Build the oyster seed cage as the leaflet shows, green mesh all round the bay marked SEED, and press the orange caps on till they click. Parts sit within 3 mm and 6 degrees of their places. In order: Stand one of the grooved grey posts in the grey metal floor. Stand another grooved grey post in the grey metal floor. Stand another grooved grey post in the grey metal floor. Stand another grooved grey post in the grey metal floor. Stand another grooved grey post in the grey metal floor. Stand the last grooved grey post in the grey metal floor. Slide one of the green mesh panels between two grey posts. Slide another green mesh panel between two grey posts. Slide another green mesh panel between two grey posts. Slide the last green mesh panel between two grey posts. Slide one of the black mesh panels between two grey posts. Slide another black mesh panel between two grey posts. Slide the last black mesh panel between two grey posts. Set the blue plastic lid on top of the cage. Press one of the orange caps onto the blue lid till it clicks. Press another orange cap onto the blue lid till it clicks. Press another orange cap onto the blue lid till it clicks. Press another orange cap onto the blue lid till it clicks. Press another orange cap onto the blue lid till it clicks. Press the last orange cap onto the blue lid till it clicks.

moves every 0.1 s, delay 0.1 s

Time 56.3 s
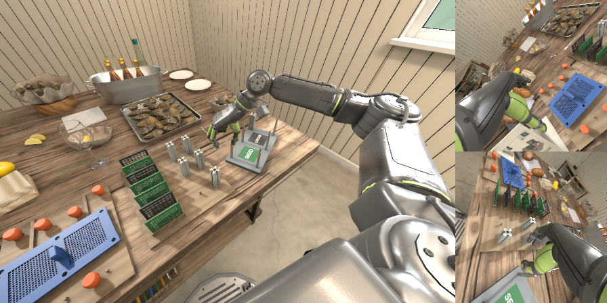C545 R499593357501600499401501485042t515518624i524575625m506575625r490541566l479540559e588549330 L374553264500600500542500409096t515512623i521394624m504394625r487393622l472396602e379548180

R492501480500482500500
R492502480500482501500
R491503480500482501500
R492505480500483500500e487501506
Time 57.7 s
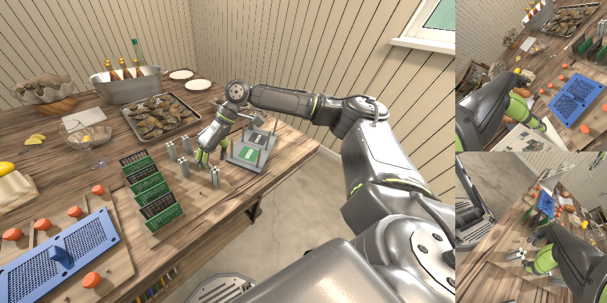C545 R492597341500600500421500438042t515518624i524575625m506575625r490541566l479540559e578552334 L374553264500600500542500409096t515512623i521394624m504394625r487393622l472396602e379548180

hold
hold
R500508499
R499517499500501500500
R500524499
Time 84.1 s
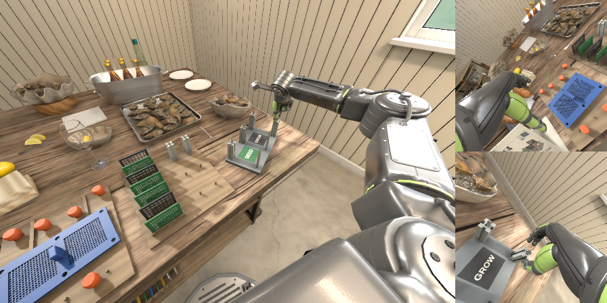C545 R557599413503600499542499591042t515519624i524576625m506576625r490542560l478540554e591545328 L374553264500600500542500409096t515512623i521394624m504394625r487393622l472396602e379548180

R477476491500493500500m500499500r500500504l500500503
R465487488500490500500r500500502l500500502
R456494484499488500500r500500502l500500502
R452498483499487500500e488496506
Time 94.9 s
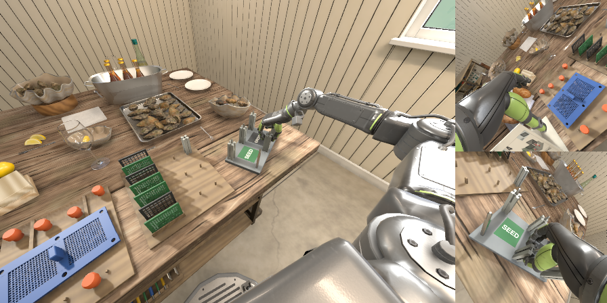C545 R545611386500600501410500544023t513527625i523565625m506565626r490543556l478542551e607554315 L374553264500600500542500409096t515512623i521394624m504394625r487393622l472396602e379548180

R500478499t501491500i500511501m500511500r500499502l500498503
R498469500t501493500i500508501m500509500r500498506l501497505
R494462500500501500500r500499505l500499503
R484466499500502500500t501499500r500499503l501499505e495490506
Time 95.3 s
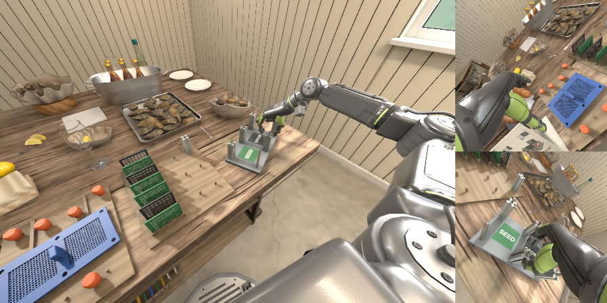C545 R544600386500600501410500544041t514519624i523575626m506575626r490541560l478540554e607552315 L374553264500600500542500409096t515512623i521394624m504394625r487393622l472396602e379548180

R474476499500504500500r500500502e490490510 Le501499498
R461488499500506500500i501500500r500500502l501499504
R451496499500507500500r500500502
R447498499500508500500r500500502
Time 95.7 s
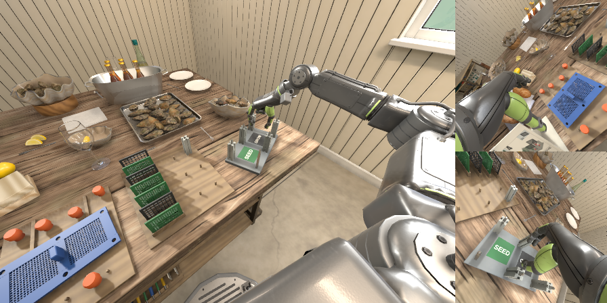C545 R531592385500600501413500550042t515518624i524575626m506575626r490541563l479539558e603550319 L374554264500600500542500409096t515512623i521394624m504394625r487393622l472396602e379549180

R447499499500509501500r500500502l500500501
R447499498500508501500r500500502e469493520
R448498498500508500500
R448498498501508500500
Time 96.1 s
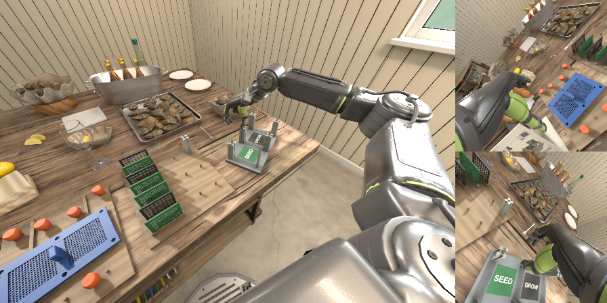C545 R507591385500600500420500560042t515518624i524575626m506576626r490541565l478539560e591547328 L374553264500600500542500409096t515512623i521394624m504394625r487393622l472396602e379548180

R447498498501508501500
R448499498500508501500
R449499498500509500500
R450500498500508500500e454495510
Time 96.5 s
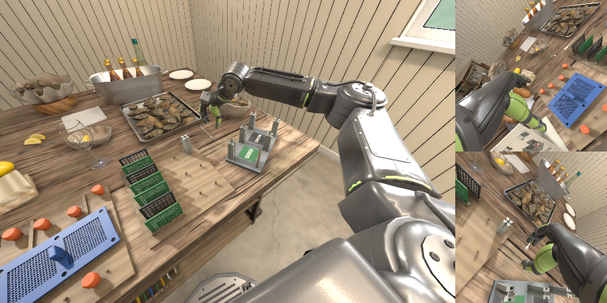C545 R484591384500600500428500570042t515518624i524575626m506576626r490541566l478539560e573545336 L374553264500600500542500409096t515512623i521394624m504394625r487393622l472396602e379548180

R451501498501507501500e454496507
R456504498501507501500e456498504
R463509498500506500500
R475512499500504501500
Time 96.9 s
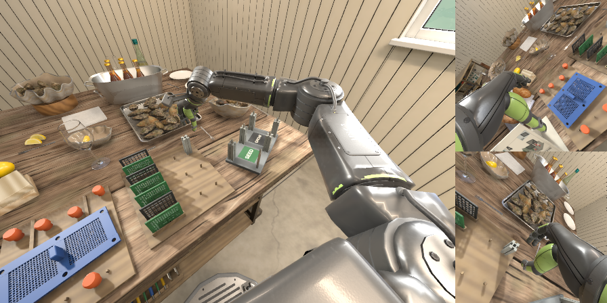C545 R463593383500600500436501577042t515518624i524575626m506576626r490541566l478539560e553544339 L374553264500600500542500409096t515512623i521394624m504394625r487393622l472396602e379548180

R487514499501503501500
R496508500
hold
hold
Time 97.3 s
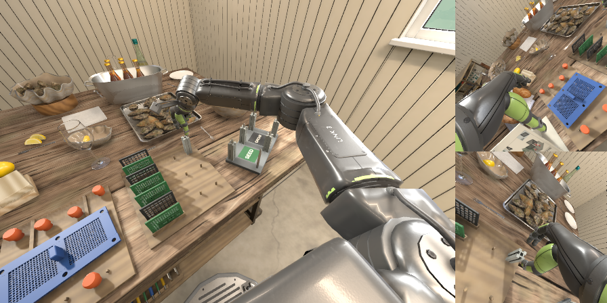C545 R457598383500600500439500579042t515518624i524575626m506576626r490541566l478539560e545546339 L374553264500600500542500409096t515512623i521394624m504394625r487393622l472396602e379548180

R502499499
R502500499
R502508500
R502516500
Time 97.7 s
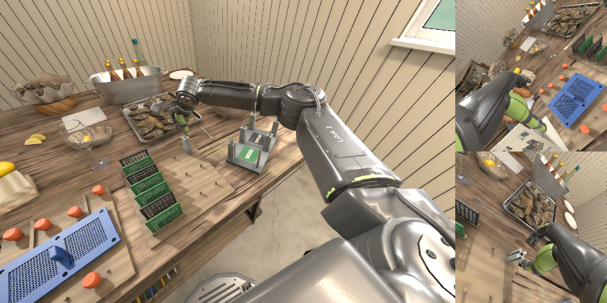C545 R457599383500600500439500579042t515518624i524575626m506576626r490541566l478539560e545547339 L374553264500600500542500409096t515512623i521394624m504394625r487393622l472396602e379548180

R502523500
R501526499500499500500t500505500i500494500m500495500
R501523499
R501518499t500505500i500493500m500495500e497506500
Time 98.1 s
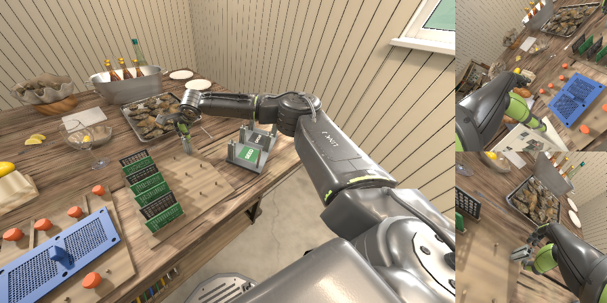C545 R458609383500600500439500579038t515520624i524572626m506573626r490541566l478539560e545552339 L374553264500600500542500409096t515512623i521394624m504394625r487393622l472396602e379548180

R501510500t500504500i500493500m500494500
R501502500t500504500i500493500m500495500
Rt500504500i500493500m500494500
Rt500505500i500493500m500494500
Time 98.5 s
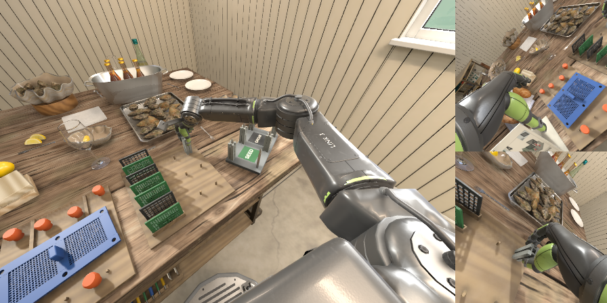C545 R458613383500600500439500579025t515525625i524564626m506567626r490541566l478539560e544553339 L374553264500600500542500409096t515512623i521394624m504394625r487393622l472396602e379548180

Rt501500500i499498499m500494500
Rt501505499i499495498m500498499
Rt501513496i498492497m500496497r500500498l501500498
R502498499t502522494i498489497m500494497r500500497
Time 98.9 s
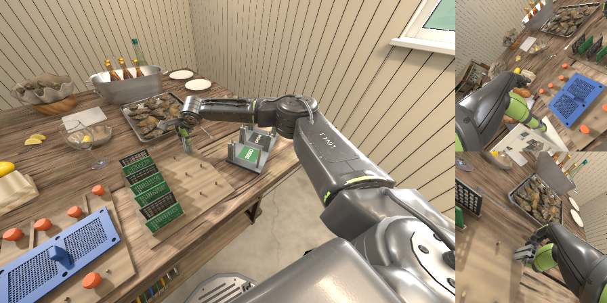C545 R458613383500600500439500579023t515525625i524562626m506563626r490541566l478539560e544553339 L374553264500600500542500409096t515512623i521394624m504394625r487393622l472396602e379548180

R501491499t502523493i498488496m500492496l501500497
R501481499t502521494r500500497
R501470499t501514496i499490497m500494498r500500497l501500497
R501462500
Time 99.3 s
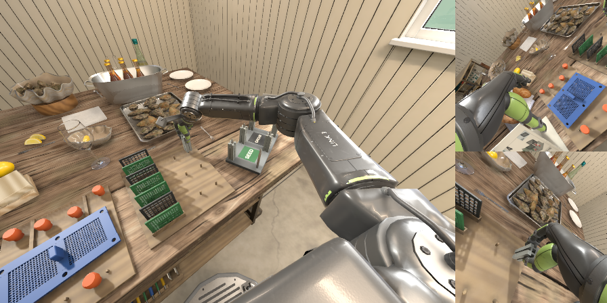C545 R458608383500600500439500579021t514527624i524562626m507563625r490540562l479539557e545552339 L374553264500600500542500409096t515512623i521394624m504394625r487393622l472396602e379548180

R501454500t502516496r500500497l500501498
R502449499t503518495i498489497m499493497l500500498e498475499
R504451498t503520494m499492496r500501497l500500498e500475498
R508457497499499500500t503521494i497488496m499491496l500501498e506480497
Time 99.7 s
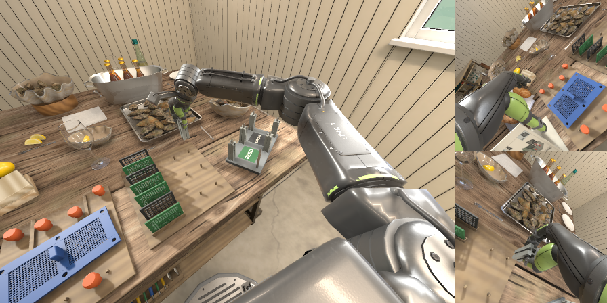C545 R458588383500600500438500579021t514527624i525562626m506563625r490540559l479540554e545543339 L374553264500600500542500409096t515512623i521394624m504394625r487393622l472396602e379548180

R519470494499497500500r500501498e516488499
R529481491500495500500m500492497l500501499e530493499
R540491488500493500500e541499498
R548497485499491500500r499501499l500501499e549503495
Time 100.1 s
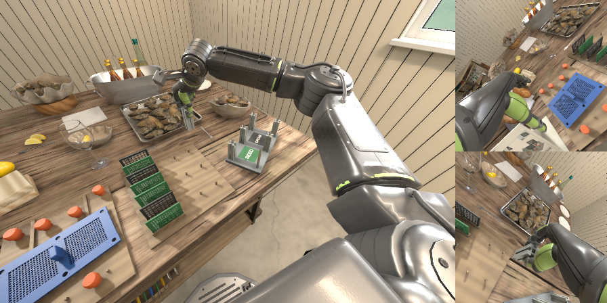C545 R470576380500600500433500574020t515527624i523562626m506563625r490541557l478541552e558537338 L374553264500600500542500409096t515512623i521394624m504394625r487393622l472396602e379548180

R551500484499491500500
R551499483500491500500
R551500483499491499500
R551500483499491499500
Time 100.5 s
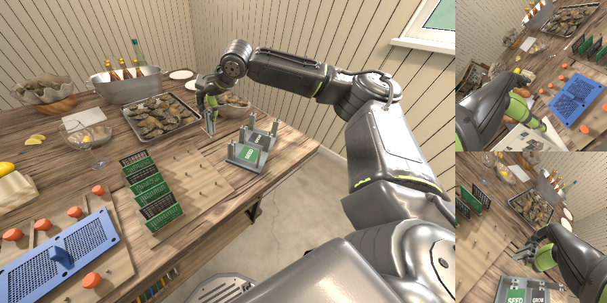C545 R489576373500600501424500566020t515527624i523562626m507563625r490542556l478542551e575539334 L374553264500600500542500409096t515512623i521394624m504394625r487393622l472396602e379548180

R550500484499490499500
R551500484499490500500
R550500484499491500500
R548501484499491499500
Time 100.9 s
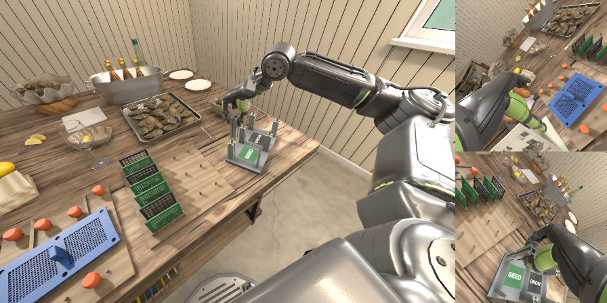C545 R511577366500600500416500554020t515527624i523562626m507563625r490542556l478542551e596543325 L374553264500600500542500409096t515512623i521394624m504394625r487393622l472396602e379548180

R544503485499492499500
R538505487499493500500
R528507492500495500500
R518508495500497499500t502518495i499489497m499494498r500501499
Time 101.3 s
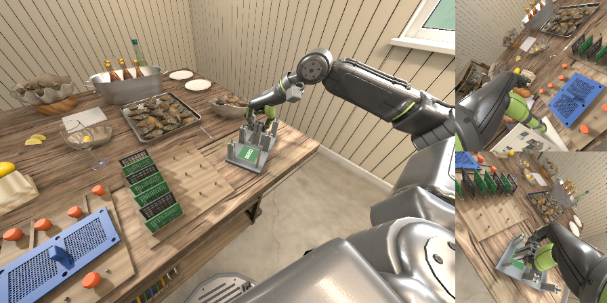C545 R528578360500600500410500544020t515527624i523562626m507563625r490542556l478542551e610547312 L374553264500600500542500409096t515512623i521394624m504394625r487393622l472396602e379548180

R508505498t502515496i499491497m499495498
R502502499499499500500
R500500500
Rm500495498
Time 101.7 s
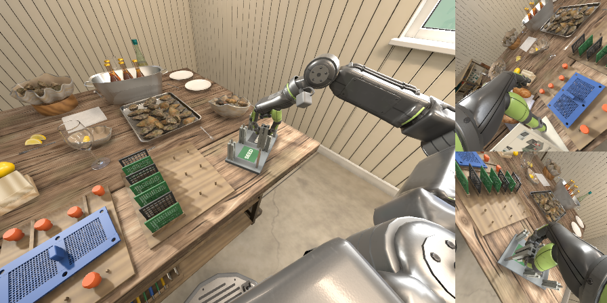C545 R532580359501600499409501542021t515527624i524562626m506563625r490543556l478542551e613548309 L374553264500600500542500409096t515512623i521394624m504394625r487393622l472396602e379548180

R500500500500501500500
R500503502499503500500
R500508503498505500500
R500512502499504500500
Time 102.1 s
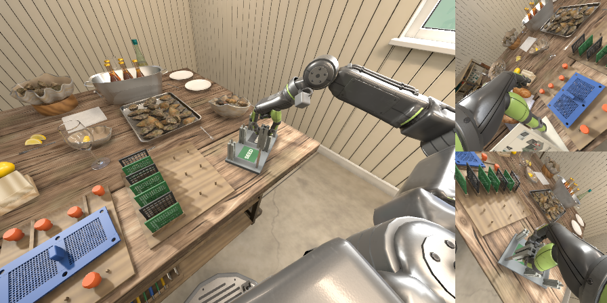C545 R532582360501600498411501545021t515527624i524562626m506563625r490543556l478542551e613548309 L374553264500600500542500409096t515512623i521394624m504394625r487393622l472396602e379548180

R500515501
R500516500
R500518499
R500522499
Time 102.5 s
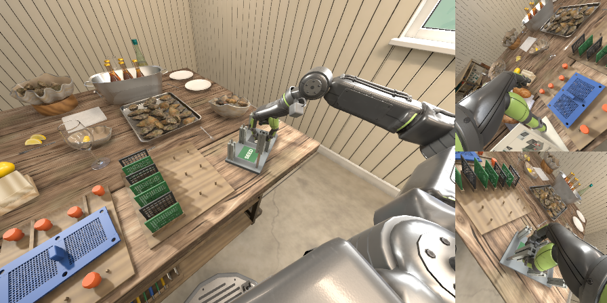C545 R531589360501600498412502547021t515527624i524562626m506563625r490543556l478542551e613549308 L374553264500600500542500409096t515512623i521394624m504394625r487393622l472396602e379548180

R500527499
R500530500
R500531500
R500528499t502516496i499490497
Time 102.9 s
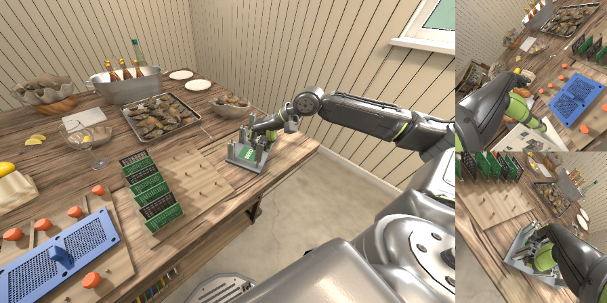C545 R531601360501600498412502547021t514527624i524562626m506563625r490543556l478542551e613551308 L374553264500600500542500409096t515512623i521394624m504394625r487393622l472396602e379548180

R500523499t502515496
R500517499t503517496m500494498e499499502
R500511498t503519494i498489496m499493497
R499505499t504521494i498488496m499492497
